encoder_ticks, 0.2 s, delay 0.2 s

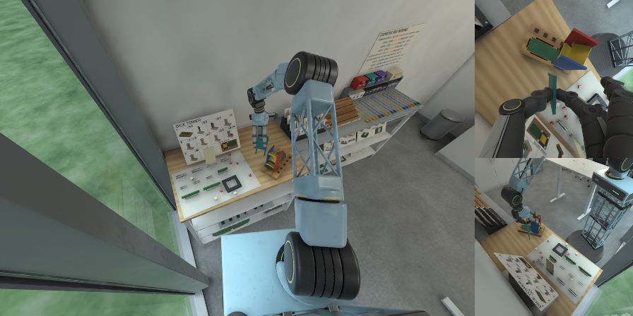R joints 10 60 17 77 150 -61 41, 808 -43 247, -20 -19 -96, -92 38 11, 0, tips 0 -12 175, 30 95 176, 0 10 177, -30 94 176. Torso joints 764. Camera 14 196 1087, 60 -6 -80, -10 -100 0
2158,2725,2246,2924,3757,1356,2513,0,0,-12,175,30,95,176,0,10,177,-30,94,176,764

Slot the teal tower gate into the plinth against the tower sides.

2259,2718,2251,2959,3787,1364,2632,0,0,15,160,30,96,176,0,-32,150,-30,94,176,764
